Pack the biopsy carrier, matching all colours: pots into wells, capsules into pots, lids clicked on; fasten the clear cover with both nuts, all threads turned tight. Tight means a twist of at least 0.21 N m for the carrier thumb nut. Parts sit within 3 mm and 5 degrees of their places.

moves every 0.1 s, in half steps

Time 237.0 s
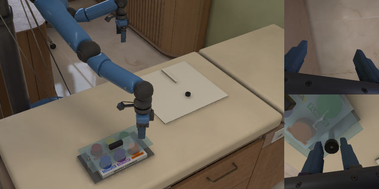C540 R508773510500600500484500599035e450709566 L477784724500600500470500595094e401750725

R500500500500386500500
R500500500500386500500
R500498500500386500500
R500498500500384498500
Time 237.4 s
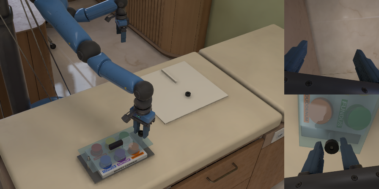C540 R508773510500600500414499550035e450708566 L477784724500600500470500595094e401750725

R500498500500392498482
R500500500500434500500
hold
hold
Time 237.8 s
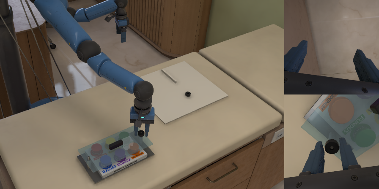C540 R508773510500600500400500501026e450708566 L477784724500600500470500595094e401750725

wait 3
R500498500500500500490
hold
hold
R500498500498548500500
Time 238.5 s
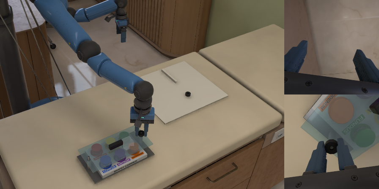C540 R508773510500600500400500506025e450708566 L477784724500600500470500595094e401750725

R500498500498596500500
R500498500500612500500
R500498500500612500500
R500498500500612500500
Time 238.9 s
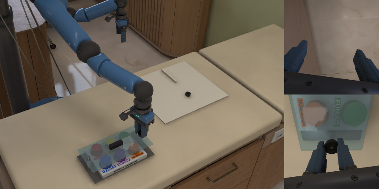C540 R507773510500600500439500579025e450709566 L477784724500600500470500595094e401750725

R500498500500614500500
R500498500500612500500
R500500500500612500500
R500500500500614500500
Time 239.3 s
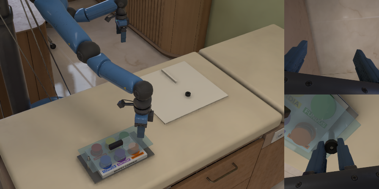C540 R507773510500600500521500598025e450709566 L477784724500600500470500595094e401750725

R500500500500614500500
R500500500500612500500
R500500500500612500500
R500500500500612500500
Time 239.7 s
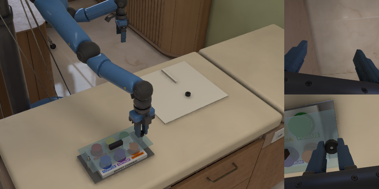C540 R507773511500600500588500547025e450710566 L477784724500600500470500595094e401750725

R500500500500614500500
R500500500500612500500
R500500498500612500500
R500500498500614500500
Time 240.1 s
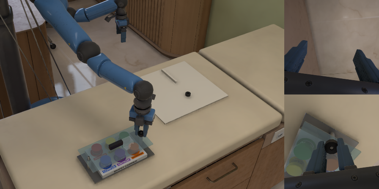C540 R508773511500600500593500463025e450710566 L477784725500600500470500595094e401750725

R500500498500614500500
R500500500500612500500
R500500500500612500500
R500500500500614500500
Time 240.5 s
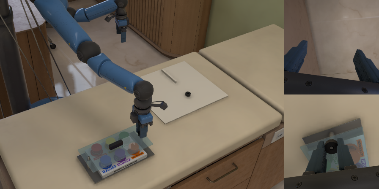C540 R508773510500600500532500405025e450709566 L477784724500600500470500595094e401750725

R500500500500606500500
R500500500500566500500
hold
hold
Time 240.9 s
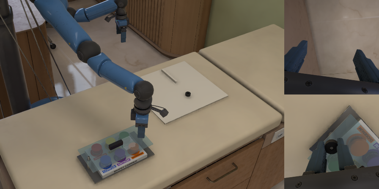C540 R508773510500600500494500400025e450709566 L477784724500600500470500595094e401750725

hold
R498500500500504500513
hold
hold
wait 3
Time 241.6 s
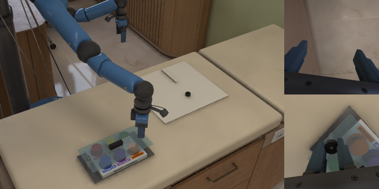C540 R508773510500600500493500400025e450709566 L477784724500600500470500595094e401750725

hold
R500498500
hold
hold
hold
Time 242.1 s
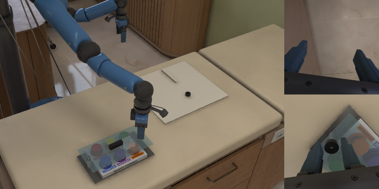C540 R507773510500600500492500400038e450709566 L477784724500600500470500595094e401750725

R504478504
R510460514500500498500
R530466542502498492500
R549482571502496488500
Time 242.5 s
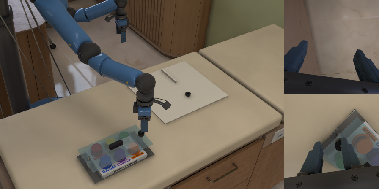C540 R512766517504600500493501400038e451712569 L477784724500600500470500595094e401750725

R561496585500494486500
R567508591502494484500
R569512593502494482500
R569510593502494482500
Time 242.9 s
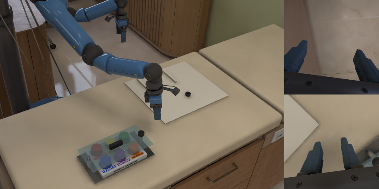C540 R527768537516599501498502400038e452722580 L477784724500600500470500595094e401750725

R567510593502496482500
R567512593500496482500
R567512593500494482500
R567510591500494482500
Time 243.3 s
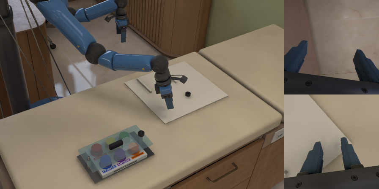C540 R543770558529596502502502400038e454727591 L477784724500600500470500595094e401750725

R567510593500496482500
R567510593500496482500
R567510593500494482500
R567510591500494484500
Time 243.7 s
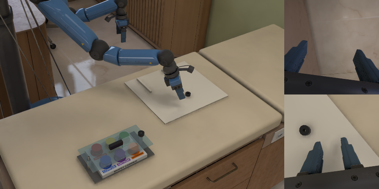C540 R558773579542591503506501400038e457728601 L477784724500600500470500595094e401750725

R561510581500496486500
R551510569500496486500
R535512550500498490500
R520514532500498494500
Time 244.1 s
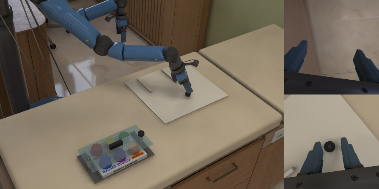C540 R568776593549587504508500400038e461726607 L477784724500600500470500595094e401750725

R510512516
R504508504500500498500
hold
hold
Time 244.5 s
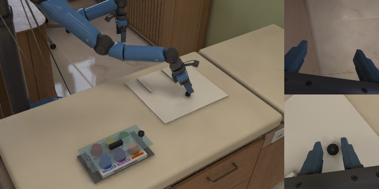C540 R569778594550587504509500400038e461726608 L477784724500600500470500595094e401750725

hold
hold
R498522500
R498542502
R498536502
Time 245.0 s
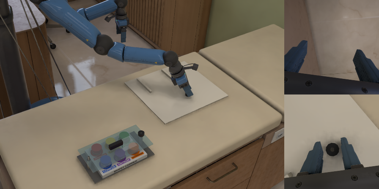C540 R569783595550587504509500400038e461726608 L477784724500600500470500595094e401750725

R500516500
R500506500
hold
hold
R498498500500500500484
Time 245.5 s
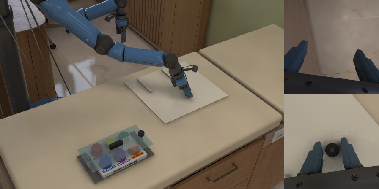C540 R569785595550587504509500400038e462726608 L477784724500600500470500595094e401750725

hold
hold
hold
R500500500
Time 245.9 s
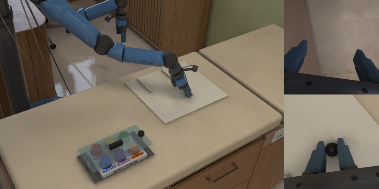C540 R569785595550587504509500400026e461726608 L477784724500600500470500595094e401750725

hold
R500500500500500500495
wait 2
R494482492496494500500
R484466484490486500500
R468468466478470502500
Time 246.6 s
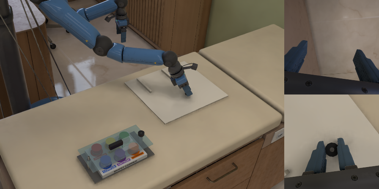C540 R567781593550587503514496401026e460728608 L477784724500600500470500595094e401750725

R451476448466452506500
R443482439460442508500
R439486435458438508500
R437490433458436510500
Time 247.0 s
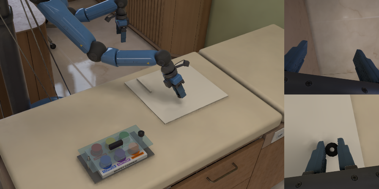C540 R555777580545589498553471420026e453734605 L477784724500600500470500595094e401750725

R437490433460436512500
R439490433460436514500
R439488433460436514500
R437490435462436516500
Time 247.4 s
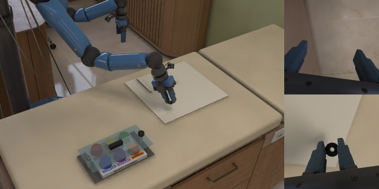C540 R541774565539592490586460467026e446738600 L477784724500600500470500595094e401750725

R437488435464434518500
R437488433466434520500
R439488433466434520500
R439490435466434522500
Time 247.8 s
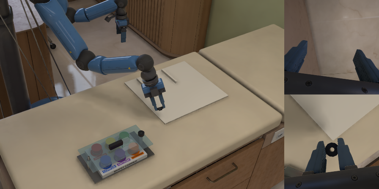C540 R527772550532593483593472523026e441741596 L477784724500600500470500595094e401750725

R437490435468434524500
R437488435470434524500
R437486435470434526500
R439488433472434528500
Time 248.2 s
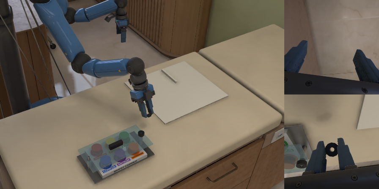C540 R513769535525594476571499570026e437742592 L477784724500600500470500595094e401750725

R437488433474434530500
R437486435474434530500
R437488435476434530500
R437488435478434532500
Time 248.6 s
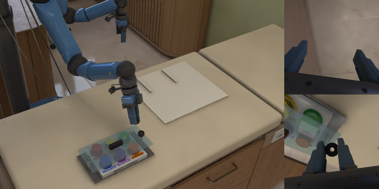C540 R499767520518593469525526593026e433742587 L477784724500600500470500595094e401750725

R439486435478434534500
R439486435480434536500
R437488433482434536500
R437488433484436538500
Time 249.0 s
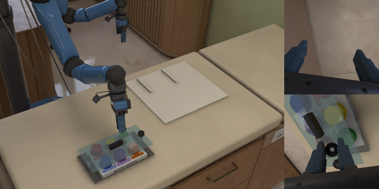C540 R485764505510592462469539587026e429741582 L477784724500600500470500595094e401750725

R437488435484436538500
R437486435486436540500
R437486435488436540500
R439486435490436542500
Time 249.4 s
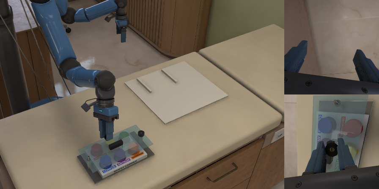C540 R471761491503590456422529555026e426739576 L477784724500600500470500595094e401750725

R439488437490438542500
R445494443492444538500
R453504450494452534500
R468516466496468522500
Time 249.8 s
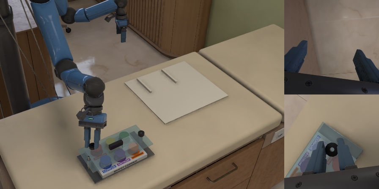C540 R459760478496587451401504515026e423737571 L477784724500600500470500595094e401750725

R482524482498486510500
R492520494
R498510500
R500504500500500500500
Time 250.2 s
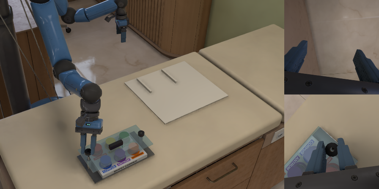C540 R457765475495587450400500509026e421738571 L477784724500600500470500595094e401750725

hold
R500500500
hold
hold
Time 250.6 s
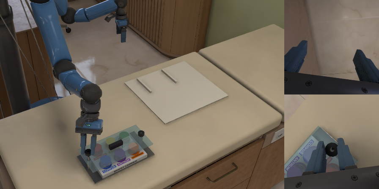C540 R457765475495587450400500509026e421738571 L477784724500600500470500595094e401750725

R500506500
R500514500
R498514500
R498508500
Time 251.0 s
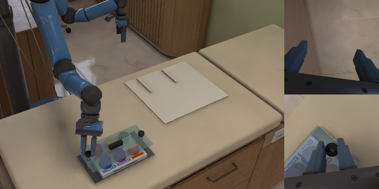C540 R456767475495587450400500509026e421738571 L477784724500600500470500595094e401750725

R500508500
R500510500
R500508500
hold
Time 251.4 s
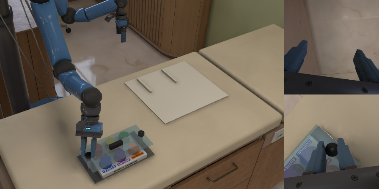C540 R456769475495587450400500509026e421738571 L477784724500600500470500595094e401750725

hold
hold
R500504500
R500508500500500500512
hold
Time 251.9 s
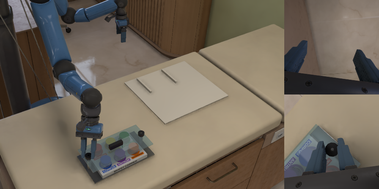C540 R456770475495587450400500509026e421738572 L477784724500600500470500595094e401750725

hold
hold
hold
hold
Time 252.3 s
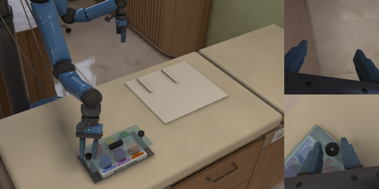C540 R457771475495587450400500509038e421738572 L477784724500600500470500595094e401750725

R500500500502498500500
R500500500510494500500
R500500498522490498500
R500502496538484500500
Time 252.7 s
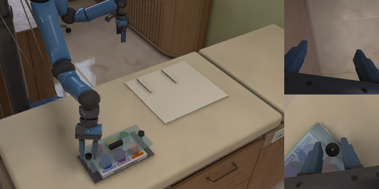C540 R457771475499592461400500503038e421736568 L477784725500600500470500595094e401750725

R500504498548478500500
R500504504546478502500
R500504512540480504500
R498500514530486502500
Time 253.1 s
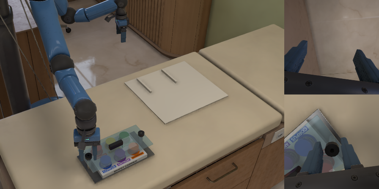C540 R457772476500600493401500487038e423719554 L477784724500600500470500595094e401750725

R498498510520492502500
R498500506510496502500
hold
hold
hold
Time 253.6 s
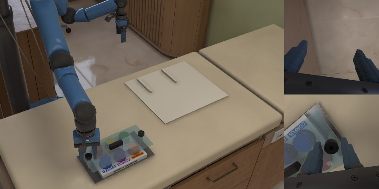C540 R457772477500600500401500484038e424713550 L477784724500600500470500595094e401750725

R500502500500500500497
R500502500500500500479
hold
R500500498
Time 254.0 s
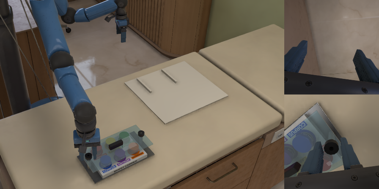C540 R457772477500600500401500484030e424713550 L477784724500600500470500595094e401750725

hold
R500500500500508500500
R500500500500546500500
R500500500500586500500
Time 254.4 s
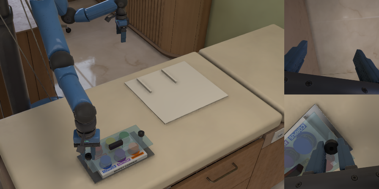C540 R457772477500600500400500500026e424713550 L477784724500600500470500595094e401750725

R500500500500604500500
R500500500500608500500
R500500500500608500500
R498500500500608500500
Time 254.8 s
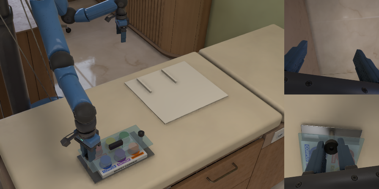C540 R457772477500600500431500573026e424713550 L477784724500600500470500595094e401750725

R498500500500610500500
R498500500500608500500
R498500500500608500500
R498500500500608500500
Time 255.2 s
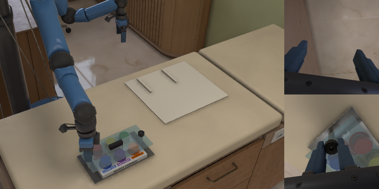C540 R457772477500600500508500600026e424713550 L477784724500600500470500595094e401750725

R498500500500608500500
R498500502500608500500
R498500502500610500500
R498500502500610500500
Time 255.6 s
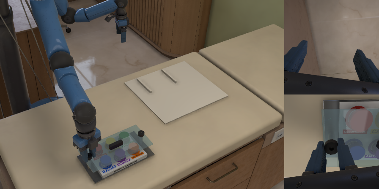C540 R457773477500600500580500561026e424713550 L477784724500600500470500595094e401750725

R498500502500608500500
R498500502502608500500
R498500502502608500500
R500500502502608500500
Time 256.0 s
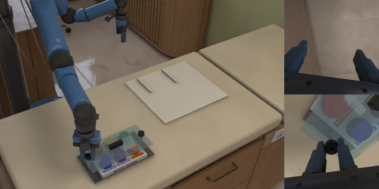C540 R457773476500600500598500482026e424713550 L477784724500600500470500595094e401750725

R500500502500608500500
R500500502500608500500
R500502502500608500500
R500502502500608500500
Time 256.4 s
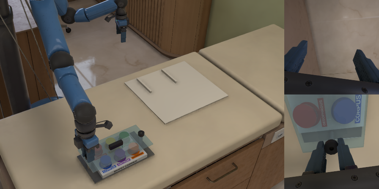C540 R456773477500600500553500415026e424713550 L477784724500600500470500595094e401750725

R500502502500608500500
R500502502500608500500
R502502502500608500500
R502502500500608500500
